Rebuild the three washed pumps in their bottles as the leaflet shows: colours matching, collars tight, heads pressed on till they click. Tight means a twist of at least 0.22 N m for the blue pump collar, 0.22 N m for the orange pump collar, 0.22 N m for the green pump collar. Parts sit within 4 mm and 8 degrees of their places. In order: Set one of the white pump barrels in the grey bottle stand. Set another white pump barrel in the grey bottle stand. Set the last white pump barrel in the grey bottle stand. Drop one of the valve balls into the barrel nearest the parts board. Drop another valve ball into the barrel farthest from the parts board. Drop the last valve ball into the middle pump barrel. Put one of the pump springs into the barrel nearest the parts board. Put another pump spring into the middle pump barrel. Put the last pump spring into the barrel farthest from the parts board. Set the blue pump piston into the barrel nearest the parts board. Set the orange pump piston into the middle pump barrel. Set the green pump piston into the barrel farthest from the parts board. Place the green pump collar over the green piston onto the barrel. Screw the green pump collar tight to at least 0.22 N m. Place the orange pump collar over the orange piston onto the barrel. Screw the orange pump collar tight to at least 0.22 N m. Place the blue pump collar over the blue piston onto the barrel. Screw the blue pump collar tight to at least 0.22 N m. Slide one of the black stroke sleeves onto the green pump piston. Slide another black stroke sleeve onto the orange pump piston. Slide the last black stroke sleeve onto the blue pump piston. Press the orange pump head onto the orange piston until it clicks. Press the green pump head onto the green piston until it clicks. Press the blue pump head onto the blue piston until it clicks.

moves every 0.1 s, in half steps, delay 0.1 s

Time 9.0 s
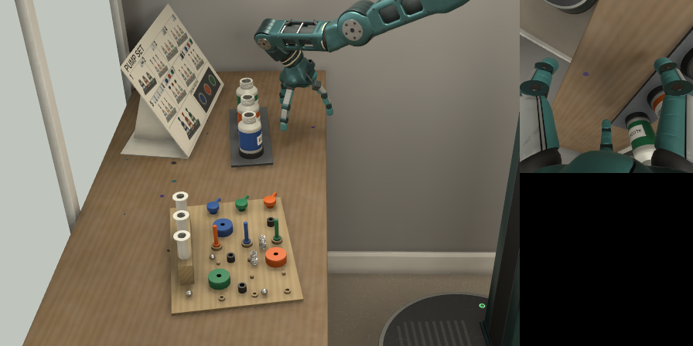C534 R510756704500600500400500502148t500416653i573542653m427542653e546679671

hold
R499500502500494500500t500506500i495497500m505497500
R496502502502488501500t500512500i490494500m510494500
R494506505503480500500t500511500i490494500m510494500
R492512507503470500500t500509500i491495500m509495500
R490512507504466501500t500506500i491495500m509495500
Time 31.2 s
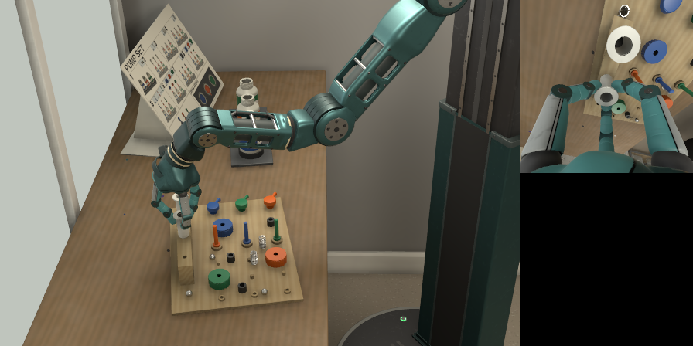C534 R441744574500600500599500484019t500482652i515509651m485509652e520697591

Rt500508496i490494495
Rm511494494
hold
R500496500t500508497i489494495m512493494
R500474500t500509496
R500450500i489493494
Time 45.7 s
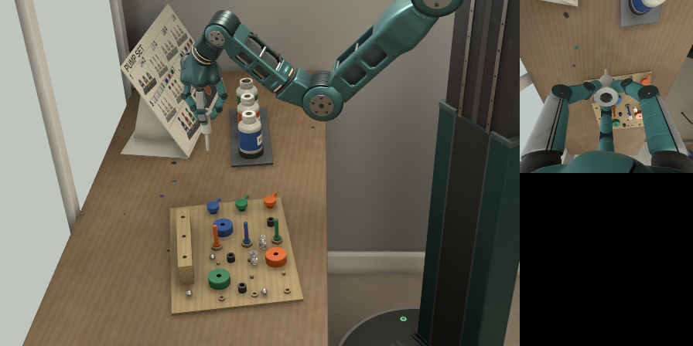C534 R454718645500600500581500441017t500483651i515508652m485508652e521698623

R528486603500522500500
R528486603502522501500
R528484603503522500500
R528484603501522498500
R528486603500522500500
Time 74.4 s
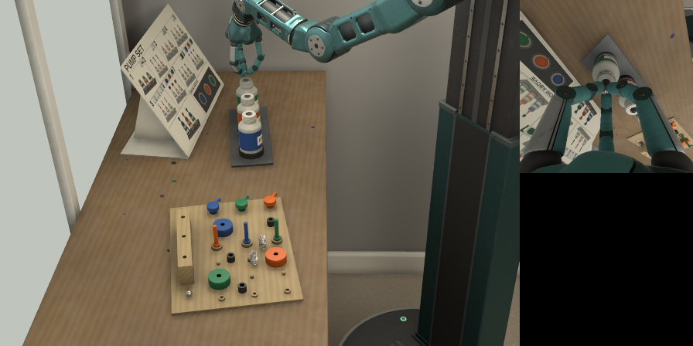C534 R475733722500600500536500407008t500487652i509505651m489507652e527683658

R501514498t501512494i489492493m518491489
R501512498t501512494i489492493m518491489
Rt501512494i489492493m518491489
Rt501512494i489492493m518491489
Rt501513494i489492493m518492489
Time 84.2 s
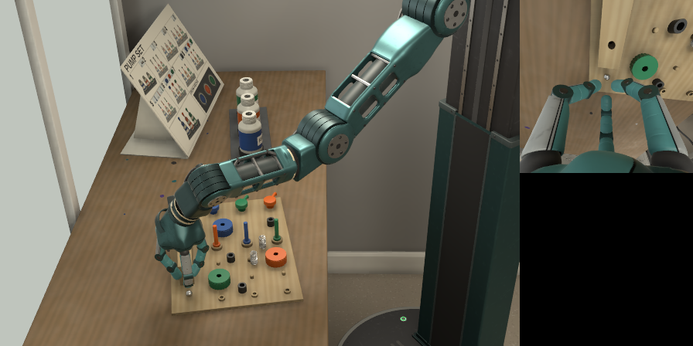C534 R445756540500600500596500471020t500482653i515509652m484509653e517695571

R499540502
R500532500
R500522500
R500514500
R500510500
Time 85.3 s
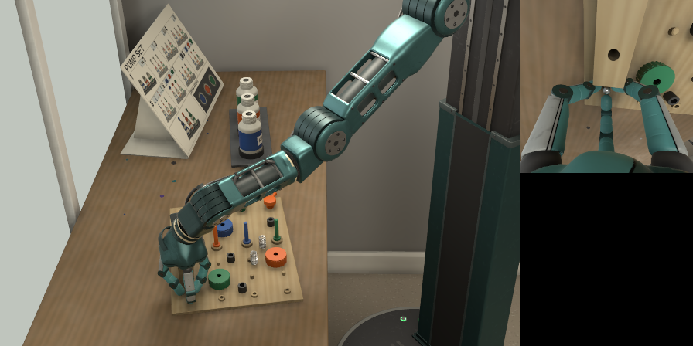C534 R444765540500600500596500471016t500484653i514508653m486508653e515693570

Rt500505500i495497500m505497500
Rt500503498i497498498m504498498
Rt500507496i491495494m510494494
Rt500512493i485491490m515491490
Rt500513493i484491490m516491490
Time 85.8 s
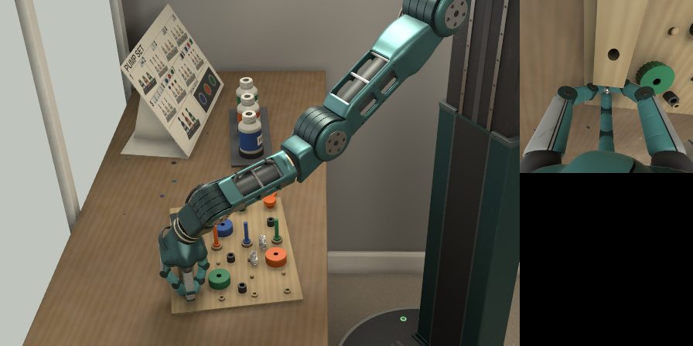C534 R444766540500600500596500471009t500488652i511507652m489506652e515693570

hold
hold
R505478504500502500500
R510450507502506501500
R522424514502512501500
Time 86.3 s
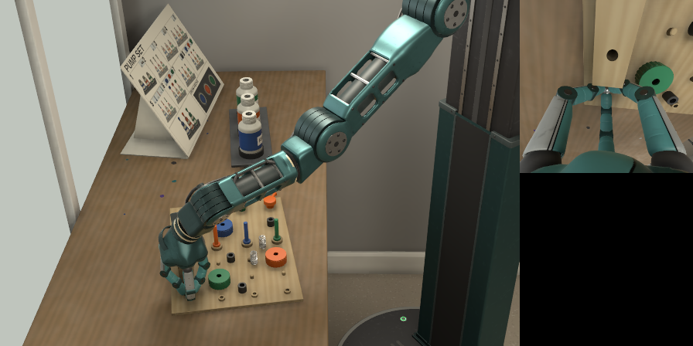C534 R445762541500600500595500469008t500488652i511506652m489506652e518696571

R538412526500518500500
R543418549500522500500
R539434571501522498500
R531452590501520498500
R523466599501518498500
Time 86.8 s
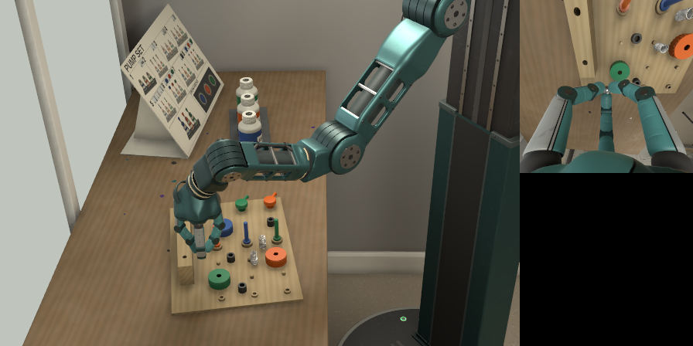C534 R454742553498600500588501453008t500488652i511506652m489506652e525707579

R520476604501516498500
R517482608501514498500
R517484608501514498500
R516486606501514498500
R516486606501514498500
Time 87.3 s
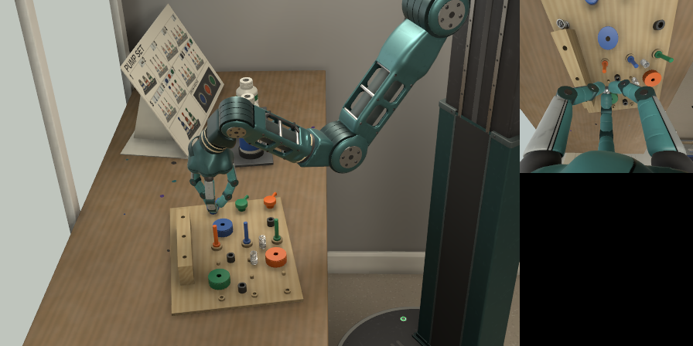C534 R459736579499600500581501442008t500488652i511506652m489506652e527713589

R516486606501514498500
R516486606501514498500
R516488606501514498500
R514488605500514500500
R514488605500514500500
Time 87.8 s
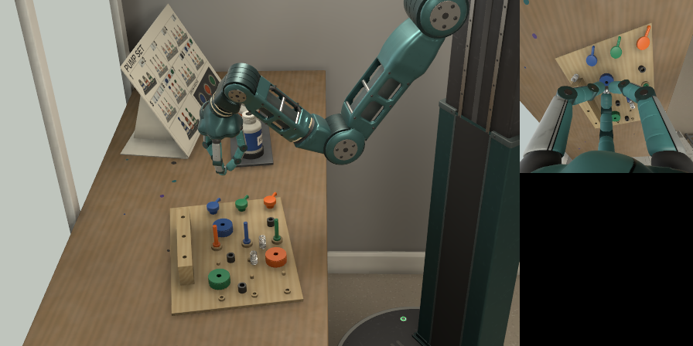C534 R464732612499600500572500431008t500488652i511506652m489506652e528716605

R515488608501514498500
R516488606501512498500
R516488606502512501500
R514488605502514501500
R514488605500514500500
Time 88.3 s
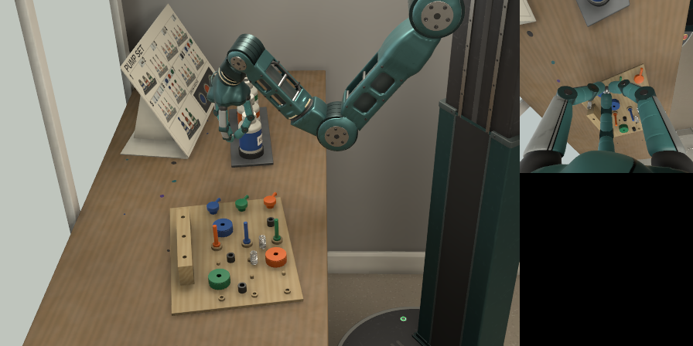C534 R468729638500600500564500423008t500488652i511506652m489506652e528715616

R514488605500512500500
R513488607502512501500
R516490606501514498500
R516490606501514498500
R514492605502514501500
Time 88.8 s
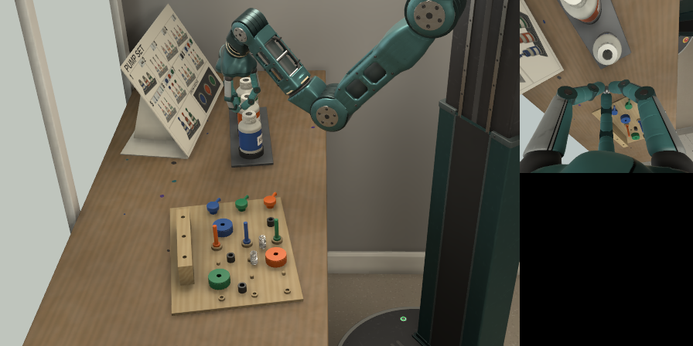C534 R472726671500600499552499415008t500488652i511506652m489506652e526710634

R514496605502514501500
R516500599500512500500
R511510573500508500500
R505516544502506501500
R502514521
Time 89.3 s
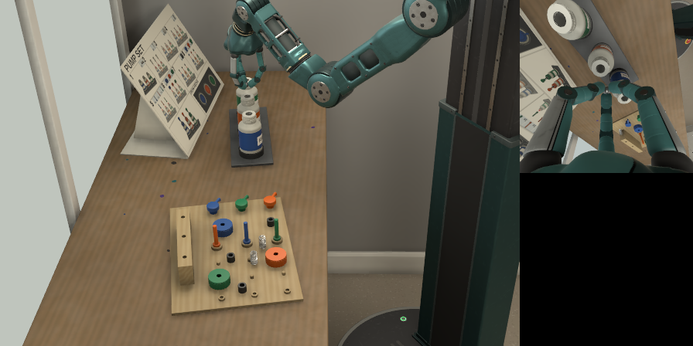C534 R476726694500600499543499410008t500488652i511506652m489506652e527705645

R503508510
hold
R500500500
hold
hold
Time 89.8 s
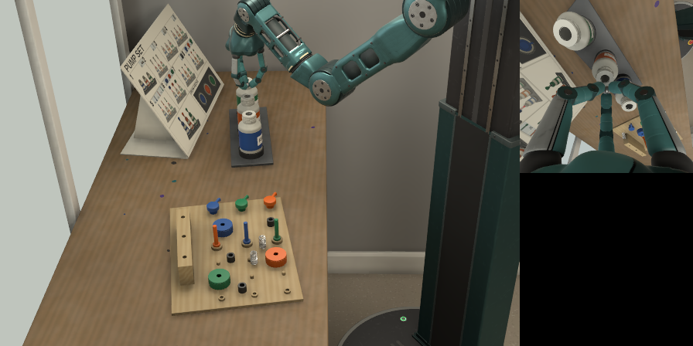C534 R476728698500600500542500409008t500488652i511506652m489506652e528705646

hold
R500516500
R499530502
R499528502
R499518502
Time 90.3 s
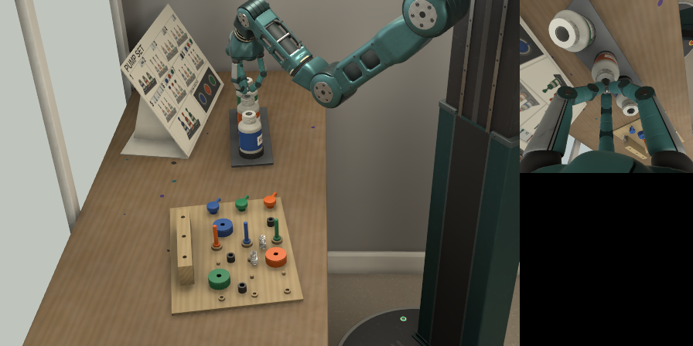C534 R476733698500600500542500409008t500488652i511506652m489506652e529706645

R500514500
R500512500
hold
hold
hold
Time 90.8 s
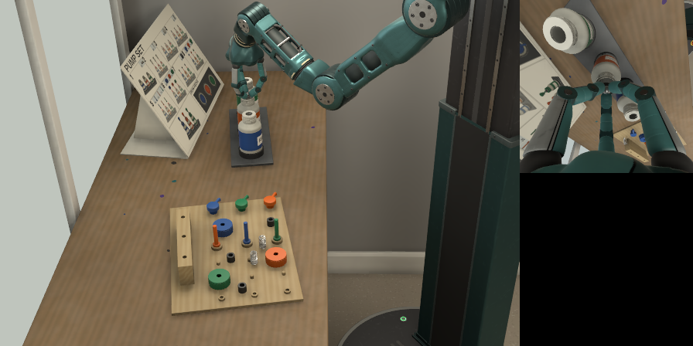C534 R476735698500600500542500409008t500488652i511506652m489506652e529707645

R500500500t500506498i492495496m508496496
Rt500499500i499500500m501500500
Ri501500500m499500500
Rt500498500i501501500m499501500
Rt500498499i502501499m498501499
Rt500498500i502501500m498501500
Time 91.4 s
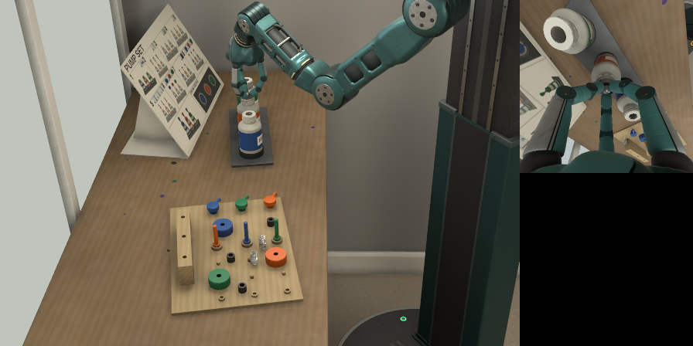C534 R476735698499600500542500409012t500486652i513507652m488507652e529707645

Rt500498500i503502500m497502500
Rt500497500i502501500
hold
hold
hold
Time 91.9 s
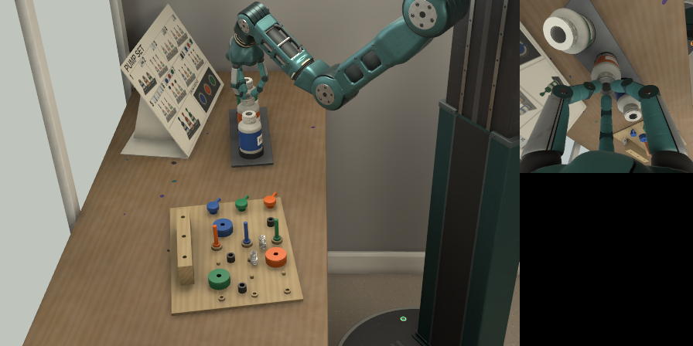C534 R476735698500600500542500409019t500482652i515509652m484509652e529707645

hold
R501480488500498500500t500498501i502501501m499501500
R501462471500494500500
R501468438500484500500
R502486410500476500500
R503498395500474500500
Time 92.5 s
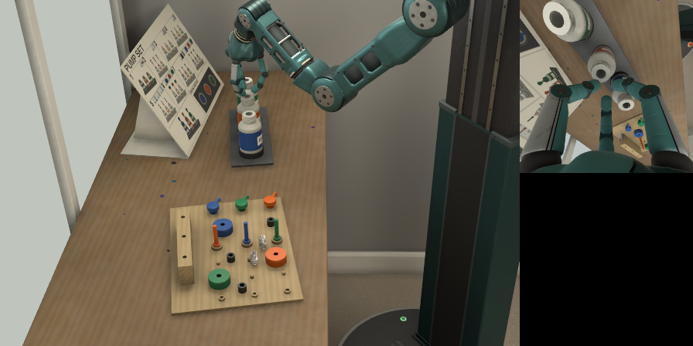C534 R476730691499600500548500412022t500480653i517510653m483510652e529708642

R503504392500474497500
R503508392500472497500
R501510394498472499500
R501512394497472500500
R501514394497474500500
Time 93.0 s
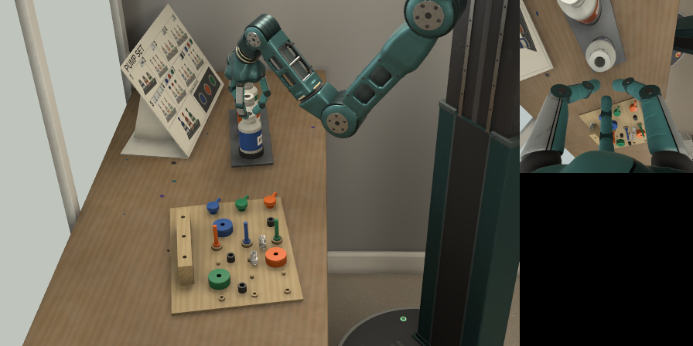C534 R477731659500600501570501429022t500480653i517510653m483510652e535718625

R502514397500474500500
R503514395500474500500
R501514394498474499500
R500516396498474499500
R502516397498472499500
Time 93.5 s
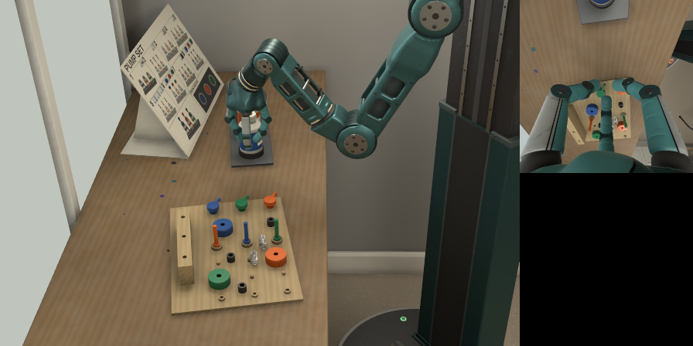C534 R477735633500600501585501447022t500480653i517510653m483510652e540722614

R503516395497472500500
R501514394497474500500
R502514397500474500500
R502516397500474500500
R501518394498474499500
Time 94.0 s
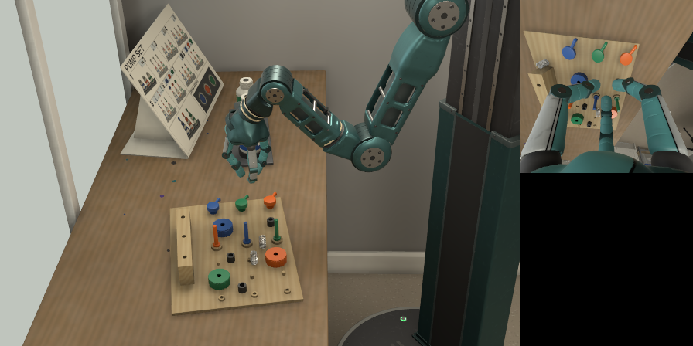C534 R478739601500600501596500473023t500480653i517510653m483510652e545724602

R501518394497472500500
R502516397497472500500
R502522400498474499500
R500526406500476500500
R501528431499484502500
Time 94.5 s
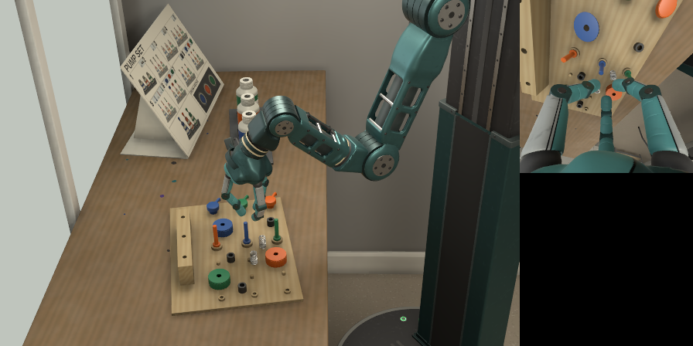C534 R478745572501600501600499498023t500480653i517510653m483510652e546724594

R500528463497492500500
R502520484497496500500
R500510493
R500504497500498500500
hold
